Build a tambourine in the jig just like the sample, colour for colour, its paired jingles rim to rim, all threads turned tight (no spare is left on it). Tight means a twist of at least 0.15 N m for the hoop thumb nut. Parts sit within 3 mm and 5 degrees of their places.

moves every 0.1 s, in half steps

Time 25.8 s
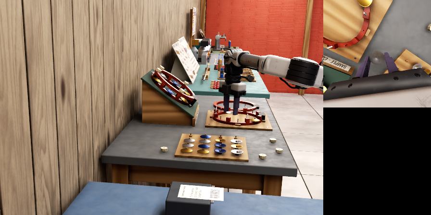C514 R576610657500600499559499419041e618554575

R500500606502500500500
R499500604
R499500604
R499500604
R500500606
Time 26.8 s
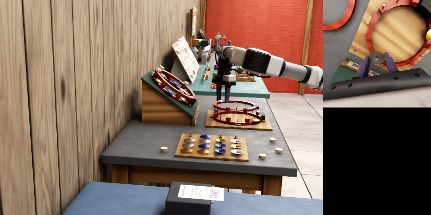C514 R575611713500600499559500419041e591551622

R498536552502500500500
R498538524
R501530508
R500516500
hold
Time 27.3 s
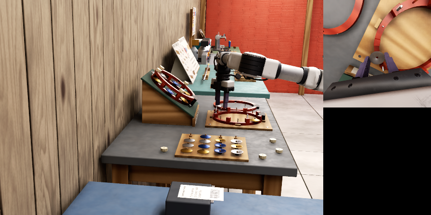C514 R575618718500600500559500419041e589555629

hold
hold
R502502498
R502504498
R500508500
R500510500
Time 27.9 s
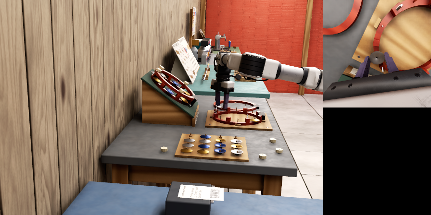C514 R575620718500600500559500419041e589555629

R500514500
R500516500
R500516500
R500514500
R500508500
